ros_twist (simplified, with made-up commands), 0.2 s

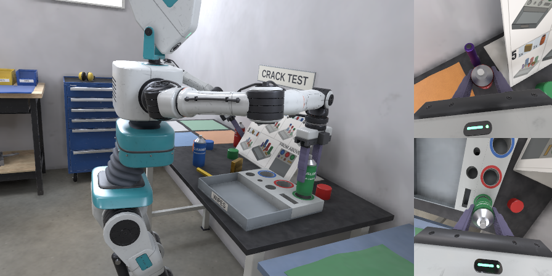R 515 -352 110, 1 0 -100, 96 29 0, 51. L 604 288 65, 58 -19 -79, -30 -95 0, 51. Base. Camera -149 -1114 489, 35 89 -28, 94 -35 8

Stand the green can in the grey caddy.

right_twist: {linear: {x: 0.001, y: 0.000, z: -0.023}, angular: {x: 0.00, y: 0.00, z: 0.00}}
right_gripper: {position: 0.044}
left_twist: {linear: {x: 0.000, y: 0.000, z: 0.000}, angular: {x: 0.00, y: 0.00, z: 0.00}}
left_gripper: {position: 0.046}
cmd_vel: {linear: {x: 0.000, y: 0.000}, angular: {z: 0.00}}
